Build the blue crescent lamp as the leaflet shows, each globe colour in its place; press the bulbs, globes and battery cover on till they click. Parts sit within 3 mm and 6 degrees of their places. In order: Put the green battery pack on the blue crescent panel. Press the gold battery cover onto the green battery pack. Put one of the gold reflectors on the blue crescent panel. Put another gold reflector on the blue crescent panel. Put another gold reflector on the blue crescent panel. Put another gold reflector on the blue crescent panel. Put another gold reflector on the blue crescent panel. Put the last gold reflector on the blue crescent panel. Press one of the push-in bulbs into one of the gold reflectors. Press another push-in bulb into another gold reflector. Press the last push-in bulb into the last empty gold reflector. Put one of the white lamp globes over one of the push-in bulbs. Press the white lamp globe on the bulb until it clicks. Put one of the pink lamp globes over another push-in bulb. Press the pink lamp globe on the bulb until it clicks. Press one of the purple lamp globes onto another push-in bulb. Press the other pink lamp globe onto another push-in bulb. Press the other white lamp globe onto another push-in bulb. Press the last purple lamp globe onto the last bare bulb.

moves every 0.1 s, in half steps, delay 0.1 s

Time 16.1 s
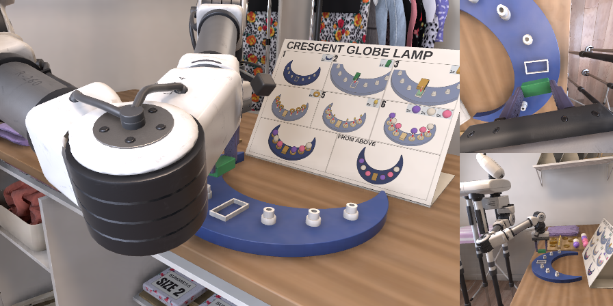C520 R493561399499600500447500416053e482530314

hold
R506514493500506500500e490490483
R512530485501510498500e481476472
R516540479501514498500e476470467
R515542477501514496500e473476468
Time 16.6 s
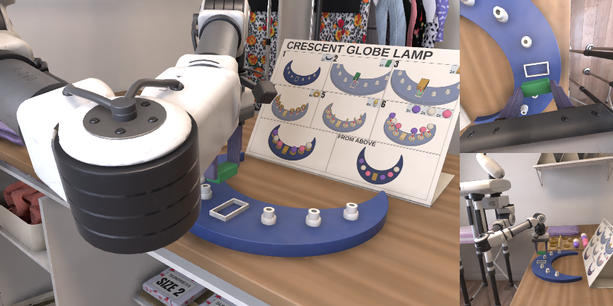C520 R494564398499600500443500418053e480527311

R511536482501512498500e481490480
R507528489501508498500
R504520495
R502512501
R499506502
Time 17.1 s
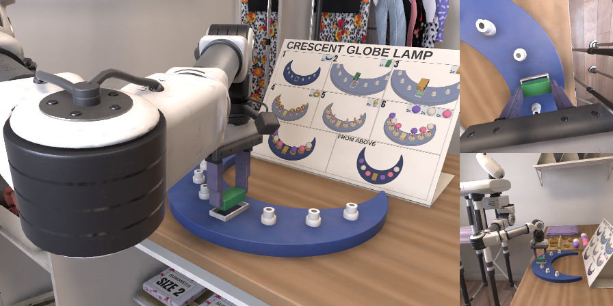C520 R497573394501600501436501423053e475525306

R500502500
hold
hold
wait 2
R499502502
R499504502
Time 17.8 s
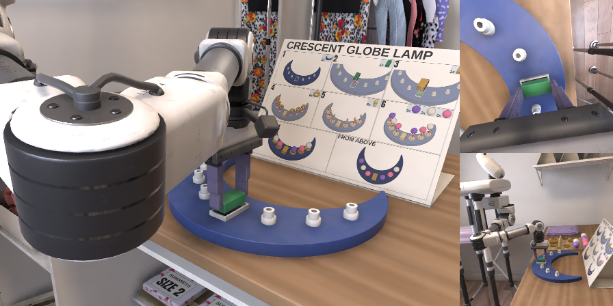C520 R497573394501600501436501423053e475526306

R501508502
R500510500
R500510500
R500508500
R500506500
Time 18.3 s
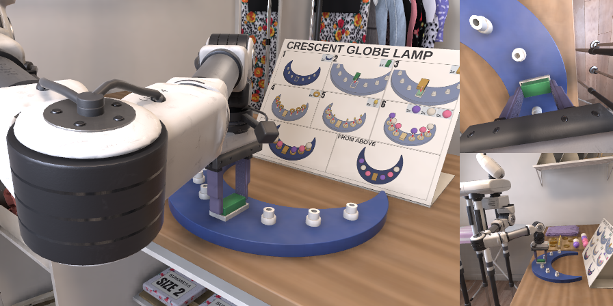C520 R497576394501600501436501423053e475527307

hold
hold
R500500500500500500511
hold
hold
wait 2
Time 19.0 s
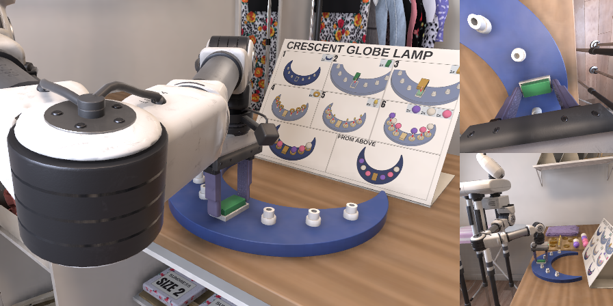C520 R497576394501600501436501423064e475527307

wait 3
R499476502500494500500
R494452507500486500487
R477438525500474500500e526446518
R456438546500462500500e540430529
R441454565499456502500e553448550
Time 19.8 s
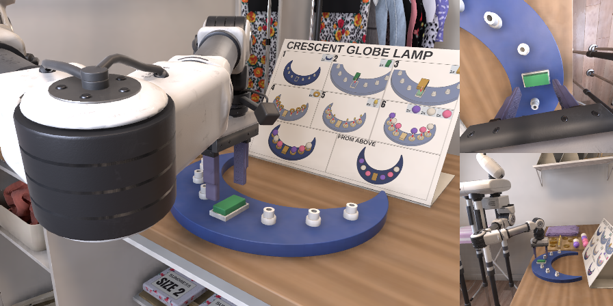C520 R494568397501600501445502417061e478521308

R430476574501456502500e557474565
R427490578502456501500e560486578
R427496578500456500500e561492589
R427498578500456500500e559496603
R427500580499456502500
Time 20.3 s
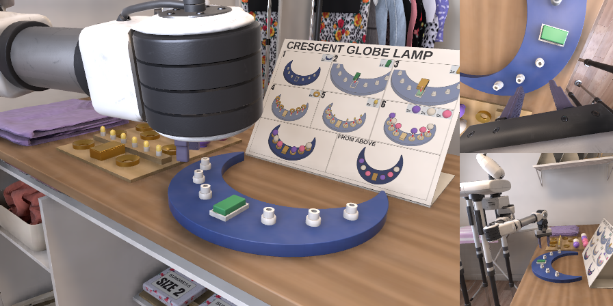C520 R476561415501600501483501402051e493512327

R425502577499456502500
R425502577500456500500
R425500577502456501500
R427500578502456501500
R427500578500456500500
